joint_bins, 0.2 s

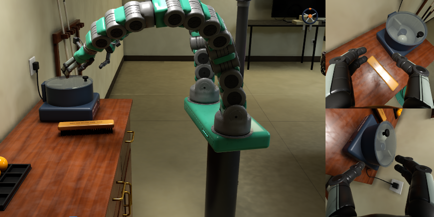R joints 18 3 19 28 24 14 -84, 619 -257 237, 59 56 -57, 49 31 81, 69, tips 0 -43 146, 12 42 147, -12 42 146. L joints -12 7 16 19 7 18 31, 726 119 279, 47 -53 -70, -74 -67 0, 58, tips 0 38 145, 12 -37 146, -12 -37 147. Camera 671 1742 693, -18 -92 -34, -98 19 0

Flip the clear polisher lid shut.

137 126 122 127 137 133 127 142 128 128 128 128 128 128 128 128 128 128 128 128 128 128 128 128 118 128 128 128 128 128 128 128 128 128
